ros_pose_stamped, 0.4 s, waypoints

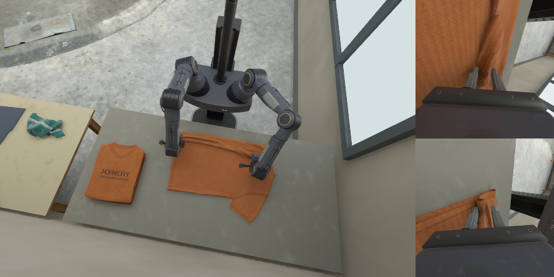R 392 -190 832, -64 -1 -77, -77 -1 64, 30. L 438 296 842, -62 -1 -79, -79 0 62, 30. Base. Camera 865 26 2069, -38 -3 -92, -17 98 4
right_pose: {position: {x: 0.3915, y: -0.1903, z: 0.8320}, orientation: {x: 0.667, y: -0.662, z: -0.239, w: 0.243}}
right_gripper: {position: 0.0296}
left_pose: {position: {x: 0.4381, y: 0.2961, z: 0.8416}, orientation: {x: 0.671, y: -0.666, z: -0.229, w: 0.233}}
left_gripper: {position: 0.0299}
base: {forward: 0.0000, left: 0.0000, turn_left: 0.000}

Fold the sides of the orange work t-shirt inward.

right_pose: {position: {x: 0.4415, y: -0.1907, z: 0.8713}, orientation: {x: 0.677, y: -0.675, z: -0.206, w: 0.211}}
right_gripper: {position: 0.0446}
left_pose: {position: {x: 0.4734, y: 0.2962, z: 0.8806}, orientation: {x: 0.678, y: -0.680, z: -0.195, w: 0.199}}
left_gripper: {position: 0.0399}
base: {forward: 0.0000, left: 0.0002, turn_left: 0.000}
